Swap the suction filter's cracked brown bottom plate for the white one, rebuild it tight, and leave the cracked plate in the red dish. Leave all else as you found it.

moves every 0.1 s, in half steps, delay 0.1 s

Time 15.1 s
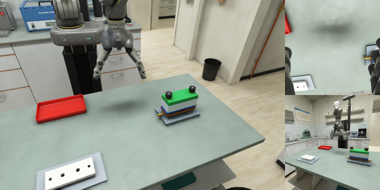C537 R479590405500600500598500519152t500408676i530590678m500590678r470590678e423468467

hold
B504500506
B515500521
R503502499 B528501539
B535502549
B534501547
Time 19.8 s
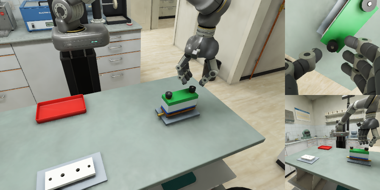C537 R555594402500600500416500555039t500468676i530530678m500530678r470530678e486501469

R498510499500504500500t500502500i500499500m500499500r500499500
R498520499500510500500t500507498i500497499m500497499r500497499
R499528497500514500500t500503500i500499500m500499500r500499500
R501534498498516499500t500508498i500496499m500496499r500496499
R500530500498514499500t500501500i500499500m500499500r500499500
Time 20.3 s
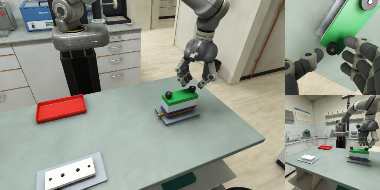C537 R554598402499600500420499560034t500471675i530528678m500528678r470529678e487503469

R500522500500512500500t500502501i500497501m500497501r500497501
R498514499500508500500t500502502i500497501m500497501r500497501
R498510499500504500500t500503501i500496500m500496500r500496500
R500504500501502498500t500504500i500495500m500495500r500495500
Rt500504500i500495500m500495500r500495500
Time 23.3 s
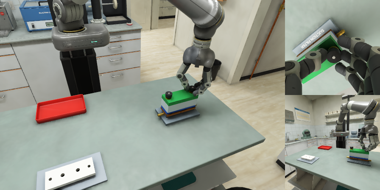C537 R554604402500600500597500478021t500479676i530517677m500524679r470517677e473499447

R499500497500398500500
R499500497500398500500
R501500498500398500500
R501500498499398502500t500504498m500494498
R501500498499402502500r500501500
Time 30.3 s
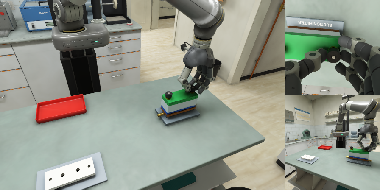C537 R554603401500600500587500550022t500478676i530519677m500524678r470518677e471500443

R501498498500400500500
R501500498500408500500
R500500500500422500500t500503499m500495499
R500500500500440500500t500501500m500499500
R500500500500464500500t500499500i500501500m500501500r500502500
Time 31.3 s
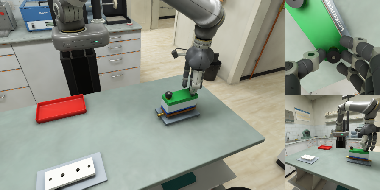C537 R554603401500600500526500597029t500474676i530522677m500527679r470522677e469502440

R497498501500598500500
R499498502500600500500i500502500
R499498502500602500500m500499500
R500500500498602499500t500499500
R499500502500602500500
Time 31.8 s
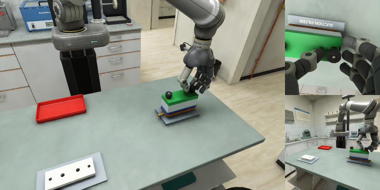C537 R554603401500600500593500537034t500471676i530528678m500528678r470527678e472500444

R501500503500602500500
R500500500500602500500
R499500502500602500500
R499498502500602500500
R502498501500602500500
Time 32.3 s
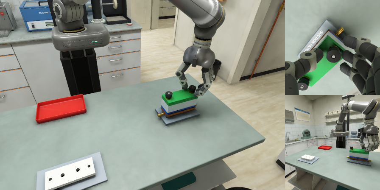C537 R554603402500600500582500442035t500470676i530528678m500528678r470527678e475499450

R502500501500602500500
R502500501500602500500
R500500500498604499500
R500500500498606499500
R500500500500608500500
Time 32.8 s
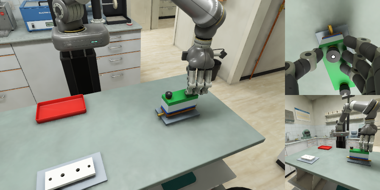C537 R554603402500600500496500400035t500470676i530528678m500528678r470527678e479499456

R501500498500608500500
R501500498500606500500
R502500501500606500500
R500500500500608500500
R499500497500608500500
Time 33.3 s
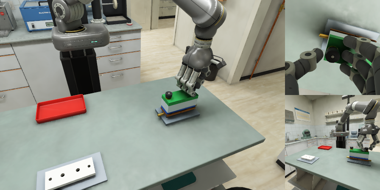C537 R554603402500600500412500452035t500470676i530528678m500528678r470527678e483501462

R499500497500606500500
R500500500500600500500
R500500500500588500500t500501500i500499500m500498499
R498500499500572500500t500505500i500495500m500494499r500496500
R498500499499554502500m500495500
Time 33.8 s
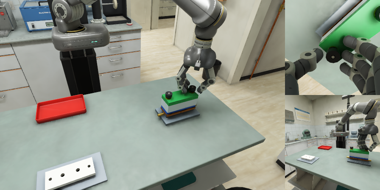C537 R555603401500600500411500546035t500470676i530528678m500528678r470527678e488504468

R498500499499532502500t500505500i500495500m500496500
Rt500505500i500495500m500500501r500496500
Rt500501500i500501500m500499500r500501500
Rt500506498i500498499m500496499r500498499
Rt500514495i500494498m500491497r500494498
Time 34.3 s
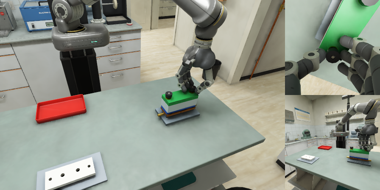C537 R554603401500600500427500568025t500476676i530522678m500524678r470523678e489505470

R500500500500490500500t500518492i500491497m500489496r500491497
R500498500500472500500
R499498502500450500500t500516494i500494499m500487497r500494499
R496498502500430500500t500514495i500497500r500497500
R496498502501414498500t500513496i500499500m500487497r500499501
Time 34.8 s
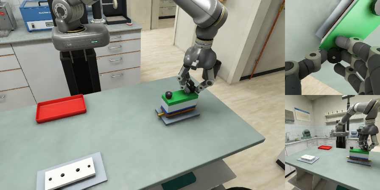C537 R555603401500600500411500545021t500480674i530513675m500524678r470514675e488505468

R496498502501400498500t500512496i500501500m500488497r500501501
R496498502500394500500t500509497i500502501m500491498r500503501
R496498502500392500500t500507498i500504501m500492498r500504501
R496498502500390500500t500505498i500504501m500494498r500504501
R495500501500390500500t500503499i500504501r500504501
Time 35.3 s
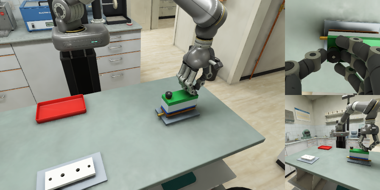C537 R555603402500600500412500453022t500479675i530515676m500524679r470516676e484502463

R496500500500390500500t500503499i500503501m500495498
R497500501500390500500
R496500500500392500500t500506498m500494498
R496498500500392500500t500507498i500499500m500493498r500499500
R496498500500392500500m500492498
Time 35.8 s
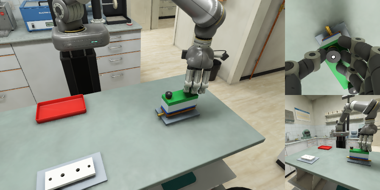C537 R554603402500600500496500400022t500478675i530518677m500524678r470519677e479499457

R497498498500394500500t500508498i500498500r500498500
R497498498502396501500t500507498m500491498
R497500498502398501500t500506498
R498500496500398500500t500504499m500492498r500501500
R499498497500398500500t500502499i500501500m500493498
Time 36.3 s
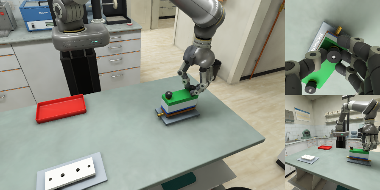C537 R554603402500600500582500443022t500479675i530516677m500524679r470517677e475499450

R499500497500398500500t500501500i500502501m500494499r500502501
R499500497500398500500t500501500i500503501r500502501
R499500497500398500500
R499500497500398500500t500501499
R499500497500398500500m500495498r500501500
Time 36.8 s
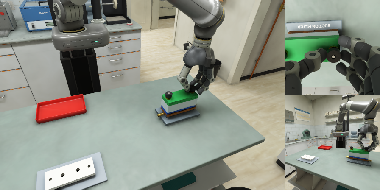C537 R554603401500600500593500538023t500478676i530519678m500524679r470519678e471500445

R500500500500398500500m500495499
R500500500500400500500t500501500
R501500498500408500500t500504499i500499499m500494498r500499499
R501500498500418500500t500504499m500495499r500499500
R500500500500434500500t500501500i500499500m500498500
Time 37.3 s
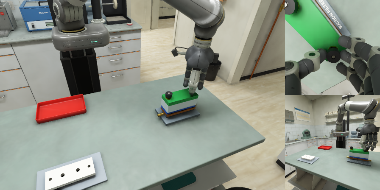C537 R554603401500600500525500597023t500477676i530518677m500524679r470520677e469502440

R500500500500458500500t500499500i500502501m500501500r500501501
R500500500500494500500t500497500i500504501m500502500r500503500
R498500499500528500500t500496500i500505500m500504500r500505500
R497500501500556500500t500495500i500505500m500504500r500506500
R499500502500576500500t500495500i500507500m500504499r500506500
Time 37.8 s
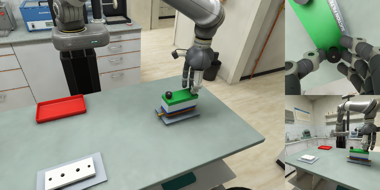C537 R554603401500600500516500599029t500475676i530522678m500527679r470523678e468502439

R499500502500590500500t500496500m500501499
R499498502500598500500
R499498502500602500500
R499498502500602500500r500501500
R499500502500602500500
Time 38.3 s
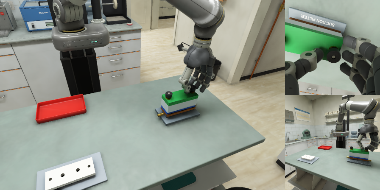C537 R554603401500600500587500549035t500470676i530528678m500529678r470527678e471500443

R499500502500602500500
R499500502500602500500
R500500500500602500500
R502500501500602500500
R502500501500602500500
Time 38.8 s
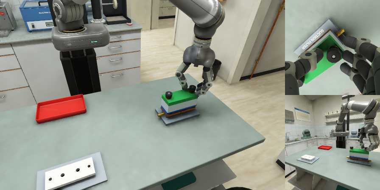C537 R554603402500600500589500454035t500470676i530528678m500529678r470528678e474499449

R499498502500602500500
R499498502500602500500
R500500500500602500500
R503500499500604500500
R502500501500606500500
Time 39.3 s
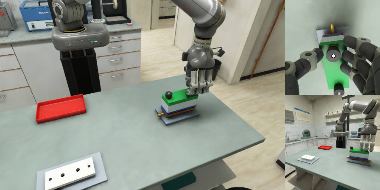C537 R554603402500600500510500401035t500470676i530528678m500529678r470528678e478499454

R500500500500608500500
R500500500500608500500
R501500498498606499500
R501500498498606499500
R500500500500606500500
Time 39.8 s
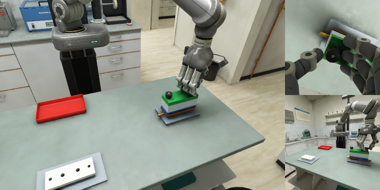C537 R554603402500600500420500440035t500470676i530528678m500529678r470528678e482500461

R501500498500606500500e514510515
R501500498500608500500
R498500499500602500500
R498500499500592500500
R498500499500576500500t500505500i500495500m500494500r500496500
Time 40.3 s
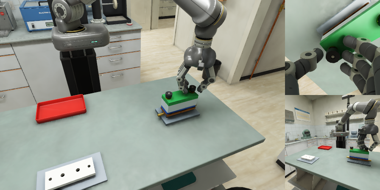C537 R554603402500600500407500536035t500470676i530528678m500529678r470528678e486503466

R498500499500556500500
R498500499500536500500t500505500i500495500r500496500
R500500500500516500500t500505500i500495500m500495500r500496500
Rm500499500r500496500
Rt500505499i500498500m500497499r500499500
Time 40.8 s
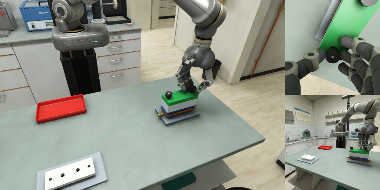C537 R554603401500600500427500568025t500476676i530522678m500524679r470523678e488505469

Rt500511495i500496498m500493497r500496498
R500500500500492500500t500514494i500495498m500490497r500495498
R500500500500476500500t500512495i500496498m500491497r500496498
R499498502500454500500t500512496i500496499m500489497r500496499
R499498502500434500500r500498500
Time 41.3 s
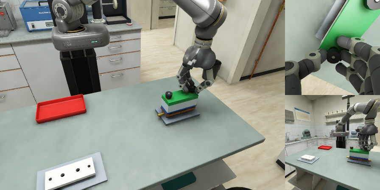C537 R555603401500600500418500558022t500479675i530517676m500524678r470518676e488505468

R499498502500418500500t500511496
R498498503500404500500
R496498502500394500500t500509497i500501500m500490497r500501500
R496498502500392500500t500508498i500502501
R496498502500392500500t500507498m500491498r500502501
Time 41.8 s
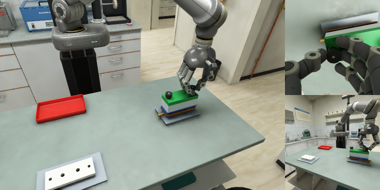C537 R555603402500600500403500475022t500479675i530515676m500524678r470517676e485502464

R496498502500392500500
R495498501500392500500t500507498m500492498
R495498501500392500500t500506498i500501500r500501500
R496500500502392501500t500505498i500502500m500493498r500501500
R496500500502392501500t500504498m500494498
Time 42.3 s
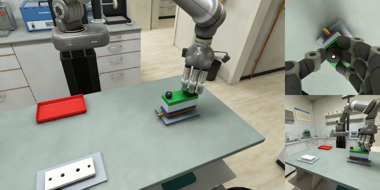C537 R555603402500600499472499404022t500478676i530516677m500524679r470518677e480499458

R496498500500392500500t500504499m500493498r500501501
R496498500500394500500t500505498r500501500
R497498498502396501500t500507498i500499500m500491498r500499500
R497500498502398501500
R497498498500398500500
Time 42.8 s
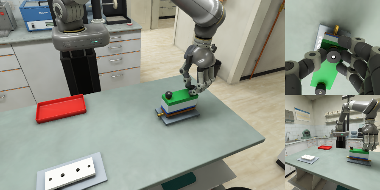C537 R554603402500600500567500426022t500478675i530518677m500524679r470519677e476499451

R497498498500398500500
R498500496500398500500t500506498
R499500497500398500500t500505499m500492498
R499500497500398500500t500504499i500501501r500501500
R499500497502398501500
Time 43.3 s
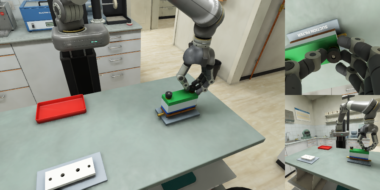C537 R554603402500600500599500515023t500478676i530517677m500524679r470518677e472499446

R499500497502398501500t500503499m500493498
R501500498500398500500t500502499i500501500r500501500
R501500498500400500500m500494498
R501500498500406500500t500501499r500502500
R501500498500414500500t500502499r500501500
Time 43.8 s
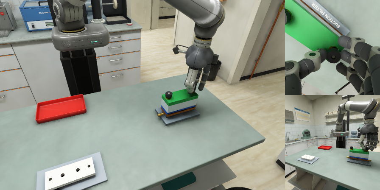C537 R554603401500600500544500590023t500477676i530518677m500524679r470520677e469501440

R500500500500432500500t500501500m500498500
R500500500500452500500t500500501m500501500
R500500500500486500500t500498500i500502500m500502500r500501500
R500500500500522500500t500497500i500503500m500503500r500503500
R499500502500552500500t500495500i500505500m500504500r500504500
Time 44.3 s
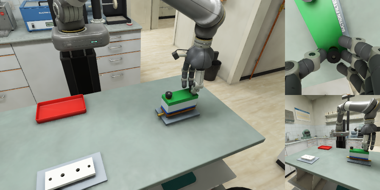C537 R554603401500600500504500600026t500476676i530519677m500526679r470521677e468503438

R499500502500572500500t500494500i500507501r500505501
R499500502500586500500i500506501m500501500r500505501
R497498501500596500500m500500499
R497498501500602500500i500503500m500499499
R499498502500602500500
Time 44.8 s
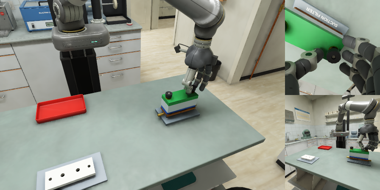C537 R554603401500600500573500568035t500470676i530527678m500529679r470527678e470501442

R500500500500602500500r500501500
R500500500500602500500
R499500502500602500500
R501500503500602500500
R501498503500602500500
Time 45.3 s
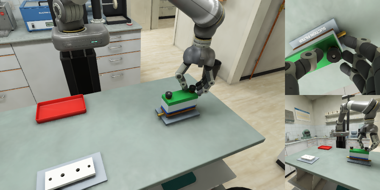C537 R554603402500600500597500476035t500470676i530528678m500528678r470528678e473499447

R500498500500602500500
R500500500500602500500
R500500500500602500500
R501500503500602500500
R501500503500604500500
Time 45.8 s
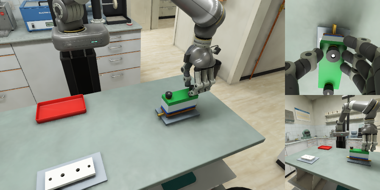C537 R554603402500600500534500406035t500470676i530528678m500528678r470528678e477499453

R500500500500606500500
R501500498500606500500
R503498499500606500500
R503498499500608500500
R500500500500608500500
